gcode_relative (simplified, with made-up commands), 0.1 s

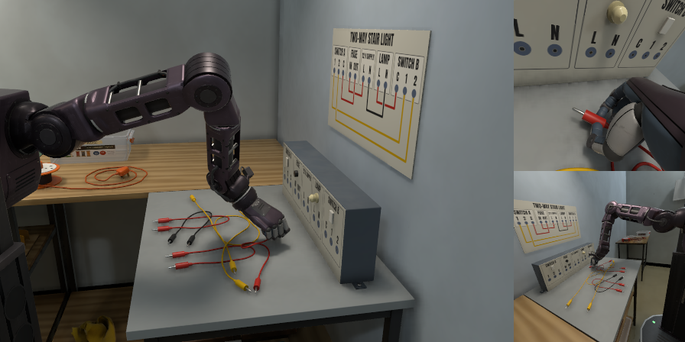R 222 -588 817, 33 -18 -93, -48 -88 0, 1, tips 14 29 90, 15 48 91, 6 37 57, -8 34 51, -17 33 46. Base. Camera -723 -618 1309, 94 8 -32, 8 -100 0

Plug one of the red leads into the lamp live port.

G91 G1 X-0.7 Y-0.1 Z4.4 A0.0 B0.0 C0.0 S0.2
